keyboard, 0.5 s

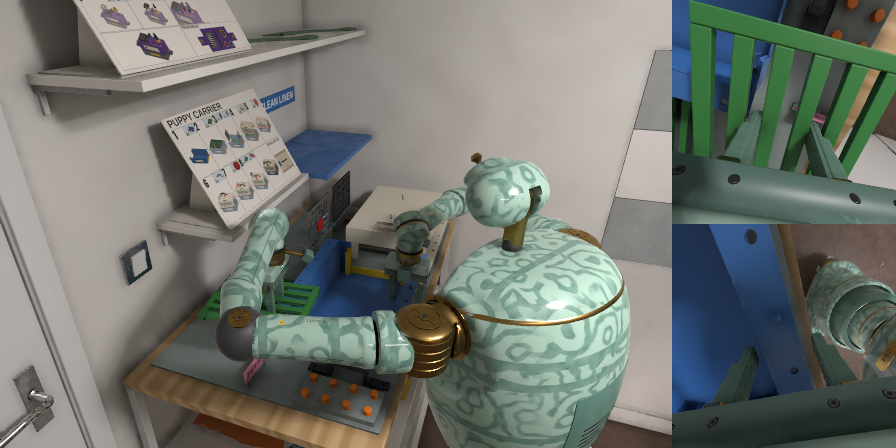R 175 723 997, -1 100 0, 92 1 -39, 60. L -157 666 902, 0 100 -1, -24 -1 -97, 47. Base. Camera 1728, -1 45 89, 100 1 0

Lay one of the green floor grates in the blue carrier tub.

R> d9 r68 w16 q6 x8 L> d7 f1 w3 x10
